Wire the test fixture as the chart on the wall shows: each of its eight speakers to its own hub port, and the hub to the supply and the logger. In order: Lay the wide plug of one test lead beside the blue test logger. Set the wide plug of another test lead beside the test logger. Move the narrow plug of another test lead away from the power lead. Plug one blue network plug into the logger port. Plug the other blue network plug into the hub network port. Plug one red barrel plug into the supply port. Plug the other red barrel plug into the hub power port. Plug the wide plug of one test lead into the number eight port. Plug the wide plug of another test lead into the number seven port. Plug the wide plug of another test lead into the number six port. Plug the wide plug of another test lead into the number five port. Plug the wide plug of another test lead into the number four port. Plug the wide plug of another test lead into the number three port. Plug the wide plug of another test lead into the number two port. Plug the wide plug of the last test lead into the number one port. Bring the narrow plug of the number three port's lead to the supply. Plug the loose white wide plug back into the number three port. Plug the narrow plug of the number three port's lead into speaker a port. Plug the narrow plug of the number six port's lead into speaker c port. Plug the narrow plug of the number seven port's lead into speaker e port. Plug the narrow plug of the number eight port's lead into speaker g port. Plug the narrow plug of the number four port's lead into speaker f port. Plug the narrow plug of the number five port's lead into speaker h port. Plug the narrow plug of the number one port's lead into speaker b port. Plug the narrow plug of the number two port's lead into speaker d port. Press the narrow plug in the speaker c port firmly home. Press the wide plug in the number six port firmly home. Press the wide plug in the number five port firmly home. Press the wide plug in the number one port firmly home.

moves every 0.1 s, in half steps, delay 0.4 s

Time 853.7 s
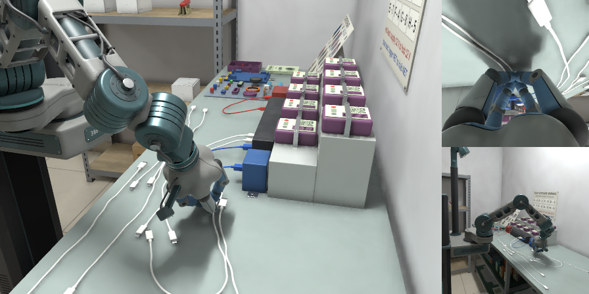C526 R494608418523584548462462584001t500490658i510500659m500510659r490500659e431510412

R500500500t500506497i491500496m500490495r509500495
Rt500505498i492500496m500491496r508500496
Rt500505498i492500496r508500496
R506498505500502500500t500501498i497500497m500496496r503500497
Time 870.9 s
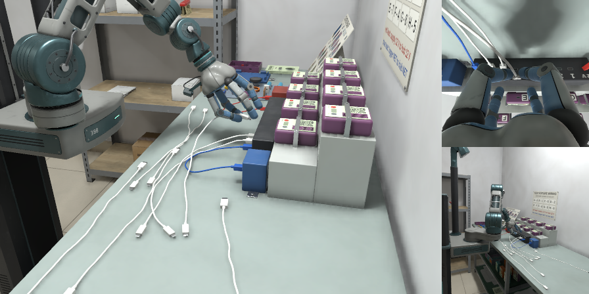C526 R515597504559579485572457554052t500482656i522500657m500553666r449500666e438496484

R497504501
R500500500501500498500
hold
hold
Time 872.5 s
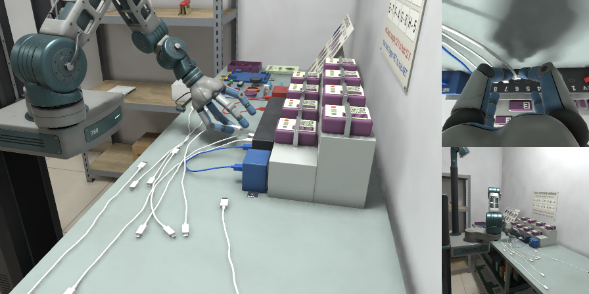C526 R510605504565573481570451553067t500482656i522500657m500568662r430500663e437501492

R512454499503496513500m500500499r499500498
R514448498503494513500m500497499r502500499
R513450497503494513500m500496499r503500499
R510462498502496510500m500496500r504500500
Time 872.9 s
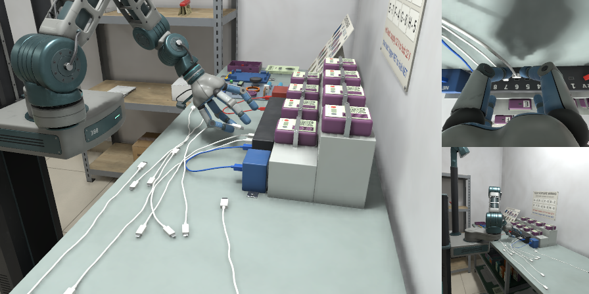C526 R511603504564575482571453553079t500478658i525500658m500576658r419500659e437500490

R507476499501498507500m500495500r505500500
R503488499m500494500r505500500
Rr505500500
R500500500m500495500r505500500
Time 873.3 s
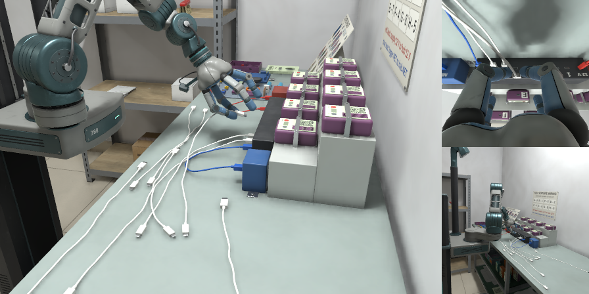C526 R513592504557581486573458555076t500478658i525500658m500573657r421500657e436493482

Rm500495500r505500500
Rm500495500r505500500
Rm500495500r505500500
Rm500495500r505500500
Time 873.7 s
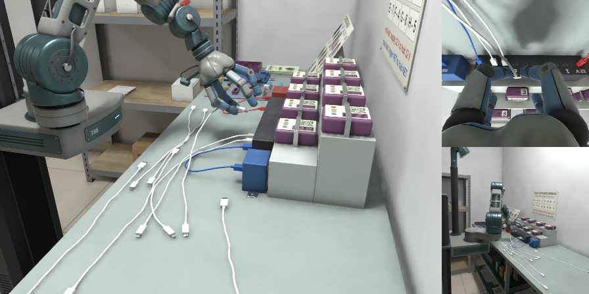C526 R514590504555582486573460555070t500478658i525500658m500567657r427500657e435492480

Rm500495500r505500500
Rm500495500r505500500
Rm500495500r505500500
Rm500495500r505500500
Rm500495500r505500500
Rm500495500r505500500
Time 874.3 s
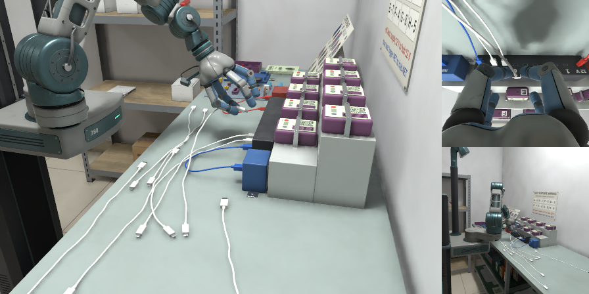C526 R514590504555582486573460555060t500478658i525500658m500558657r436500657e436492480

Rm500495500r505500500
Rm500495500r505500500
Rm500495500r505500500
Rm500495500r505500500
Rm500495500r505500500
Rm500495500r505500500
Rm500495500r505500500
Rm500495500r505500500
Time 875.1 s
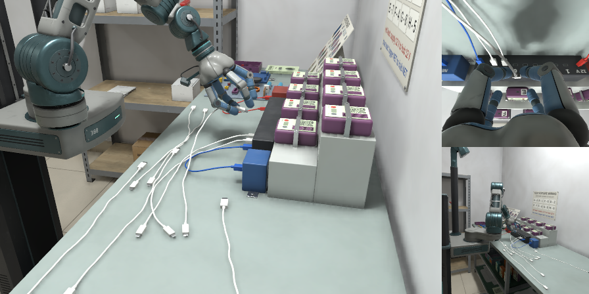C526 R514590504555582486573460555050t500478658i525500658m500548657r446500657e436492480

Rm500495500r505500500
Rm500495500r505500500
Rm500495500r505500500
Rm500495500r505500500
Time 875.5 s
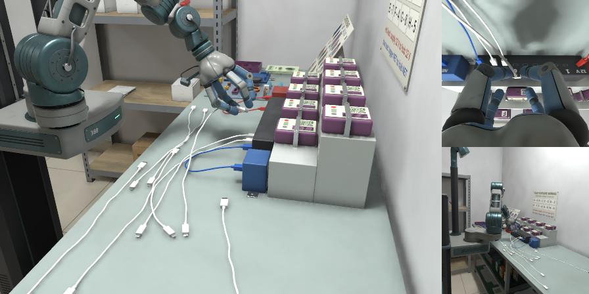C526 R514590504555582486573460555045t500478658i525500658m500542657r452500658e436492480

Rm500495500r505500500
Rm500495500r505500500
Rm500495500r505500500
Rm500495500r505500500
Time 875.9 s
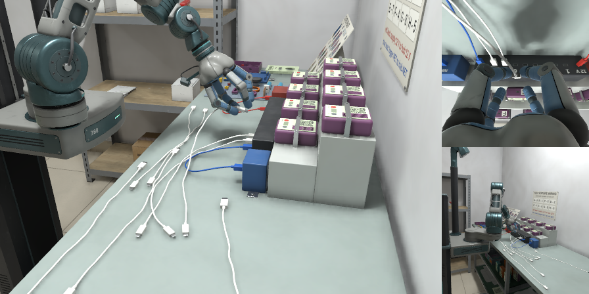C526 R514590504555582486573460555039t500478658i525500658m500536657r458500658e436492480

Rm500495500r505500500
Rm500495500r505500500
Rm500495500r505500500
Rm500495500r505500500
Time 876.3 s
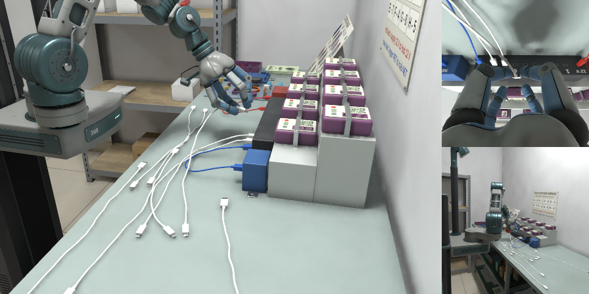C526 R514590504555582486573460555033t500478658i525500658m500530657r464500657e436492480

Rm500495500r505500500
Rm500495500r505500500
Rm500495500r505500500
Rm500495500r505500500
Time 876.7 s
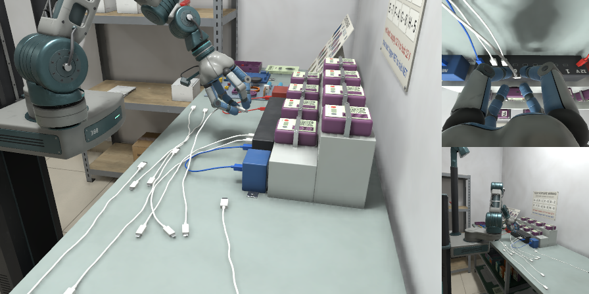C526 R514590504555582486573460555027t500478658i525500658m500524657r470500657e436492480

Rm500495500r505500500
Rm500495500r505500500
Rm500495500r505500500
Rm500495500r505500500
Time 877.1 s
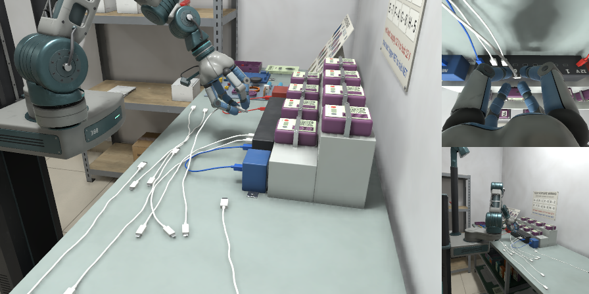C526 R514590504555582486573460555021t500478658i525500658m500518657r476500657e436492480

R503500499m500495500r505500500
R510502498m500495500r505500500
R521504495m500495500r505500500
R533506492r506500500
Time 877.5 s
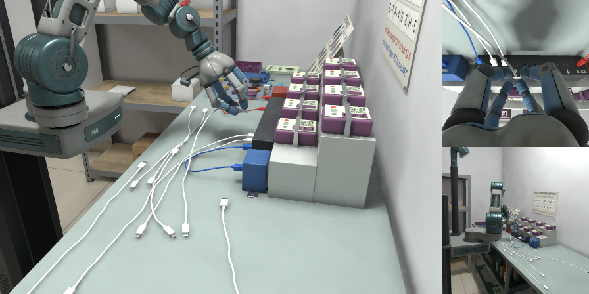C526 R514590504555582486573460555015t500478658i525500658m500512658r481500658e436492480

R539508489r506500499
R543508491r507500499
R539508491t500504498i495500498m500494497r506500497
R530510493t500509496i487500495m500486492r514500492
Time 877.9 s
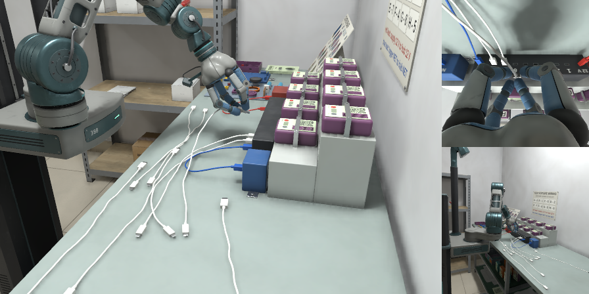C526 R517591503555582486573460555011t500478658i525500658m500508658r486500658e438493480

R519510494t500513493i480500490m500478486r521500486
R508512497t500513493i478500488m500477484r524500485
R502512501t500512494i479500489m500478485r523500486
R500510500t500511495
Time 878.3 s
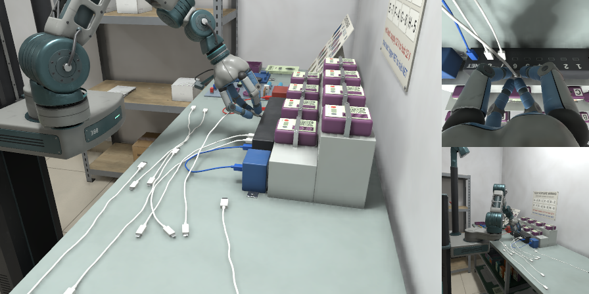C526 R525593501555582486573460555009t500479657i524500658m500507659r487500659e444495481

R500512500
R500514500
R500514500
hold
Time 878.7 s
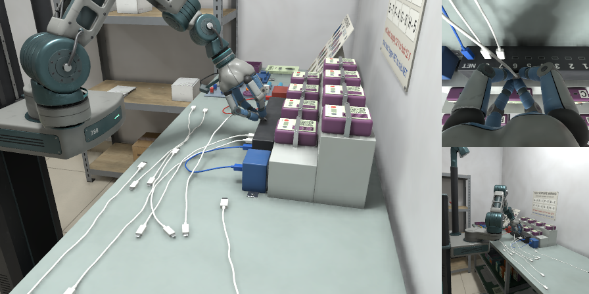C526 R527594501556582486573460555005t500482656i523500657m500506657r489500658e445496481

hold
Rt500496499i502500499
Rt500495499i504500500
Rt500495498
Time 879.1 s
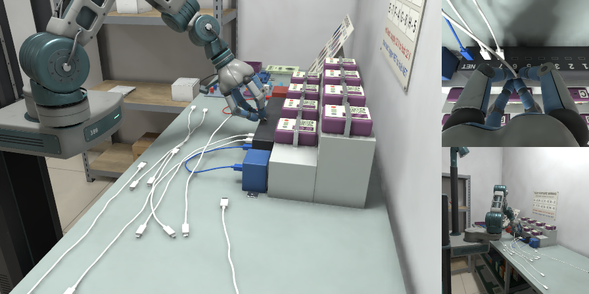C526 R527595501556581486573459555005t500482656i523500657m500506657r489500658e445496481

Rt500495498i504500499
Rt500494500i504500499
Rt500497502i505500500
Rt500499503i504500501
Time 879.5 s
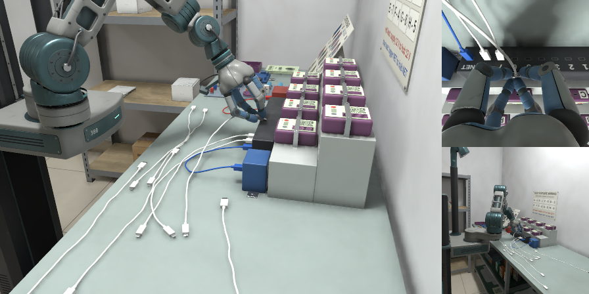C526 R527595501556581486573459555009t500477655i525500657m500505657r489500658e445497481

hold
Ri502500501
hold
hold
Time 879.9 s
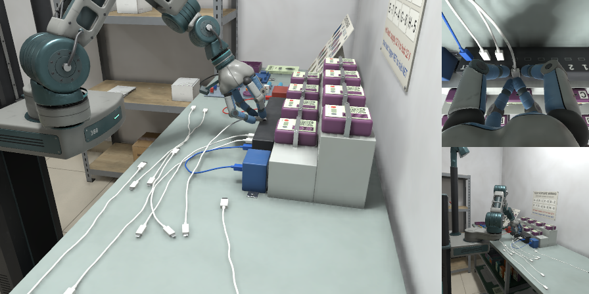C526 R527595501556582486573459555014t500472656i530500656m500504656r488500658e445497482

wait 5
Rt500504500i495500500m500503502r506500499
hold
Rt500504500i495500500r506500498
Rt500504500i495500500m500502501
Rt500504500i495500500r507500497
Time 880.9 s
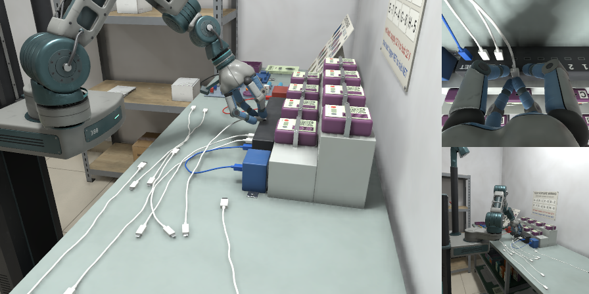C526 R528595501556581486573459555012t500472657i532500657m500503656r488500659e445497482

Rt500499500i495500500
Ri495500500
R496508498t500505498i494500497m500496497r513500493
R491506500t500514494i482500490m500484489r525500485
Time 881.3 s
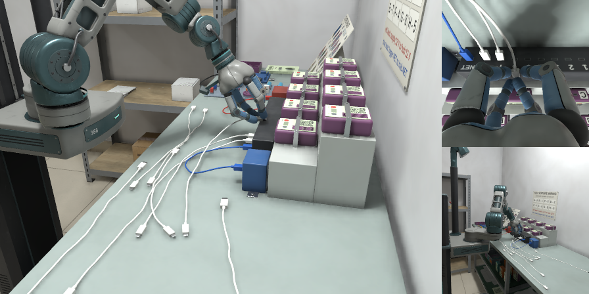C526 R527595501556582486573459555009t500477657i526500658m500505657r486500660e445497482

R486502502t500520490i471500482m500473480r536500475
R479498502t500520489i470500481m500472479r537500473
R478496504
R478496504i471500483m500483487
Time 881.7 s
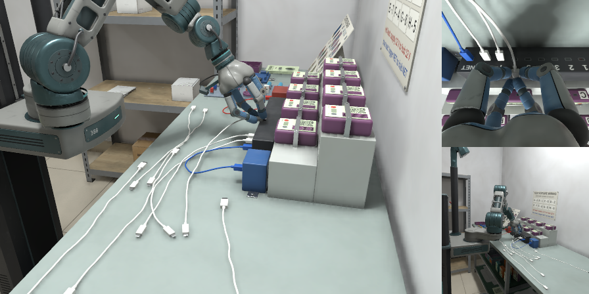C526 R527595501556582486573459555006t500479657i522500657m500504655r488500659e445496482

R482496504t500517492i483500491m500500501r520500486
R487498503t500517492i489500494m500504504r517500488
Rt500518492i490500495
Ri490499495
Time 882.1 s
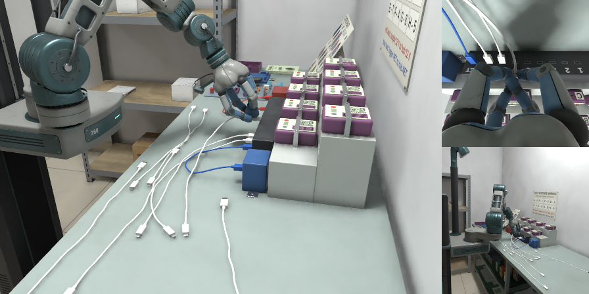C526 R522595502556582486573460555000t500476657i516500654m500484642r498500654e442495481

Rt500520490i490499495
Ri490498495
Rt500517493i485500492m500506503r497500500
Rm500505502r495500501
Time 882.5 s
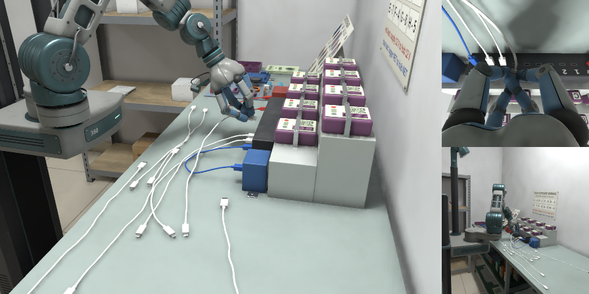C526 R521594502556582486573460555000t500476658i516500654m500484642r498500655e441495481

Rr495500501
Ri486500492m500510507r487500506
Rm500511508r487500505
Rm500511508r487500505
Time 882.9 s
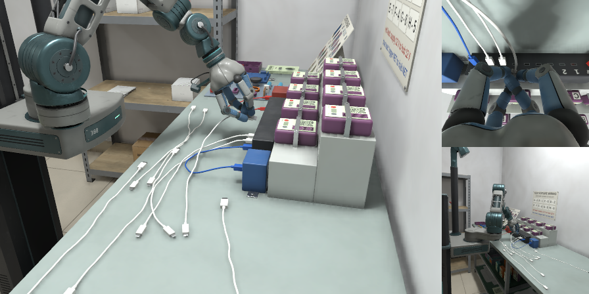C526 R521594502555582486573460555000t500476658i515500654m500487643r494500656e441495481

Rm500512507r487500504
Rm500512507r486500504
Rm500512507r486500503
Ri484500491m500512507r486500503
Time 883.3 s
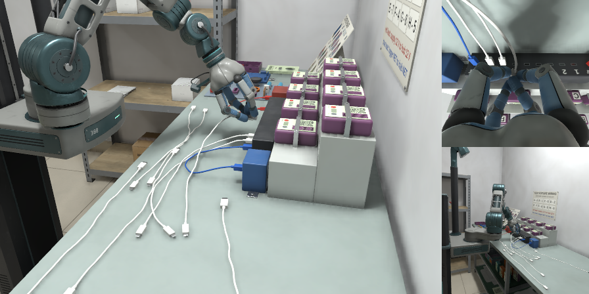C526 R521594502555582486573460555000t500476658i516500654m500494648r482500661e441495481

Rt500515493m500512506r486500502
Rm500513505r486500501
hold
R498500499
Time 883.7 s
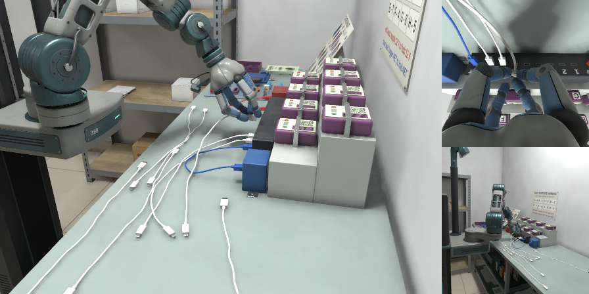C526 R521594502555582486573460555009t500477658i517500655m500505654r466500665e441495481

R490502502
R482504504
R471512508500502496500
R464524509497504492500
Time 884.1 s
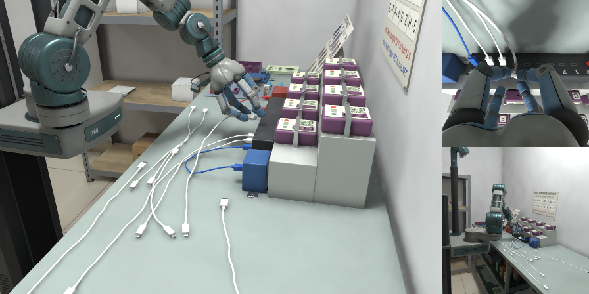C526 R521594502555582486573460555022t500477658i517500655m500518660r452500667e441495481

R464538509496506487500
R471546508497506485500
R480538503496506487500
R488524501497504489500
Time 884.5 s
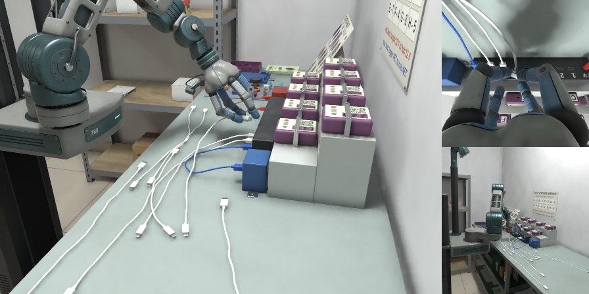C526 R515597503558580485573458554024t500477658i517500655m500519660r451500667e439495484

R496512500
R498504499
hold
hold
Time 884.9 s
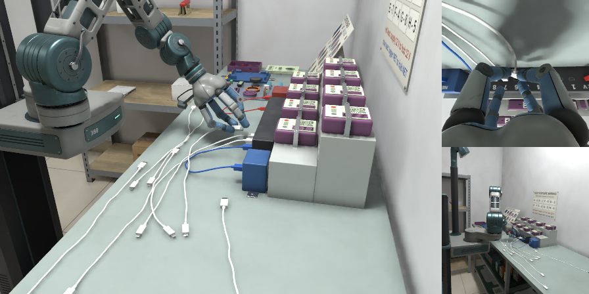C526 R511604504564574480571453553024t500477658i517500655m500519660r451500667e439499491

Rm500505500r495500499
Rr493500499
Rm500513504r493500499
Rm500513503r492500499
Rm500514503r491500499
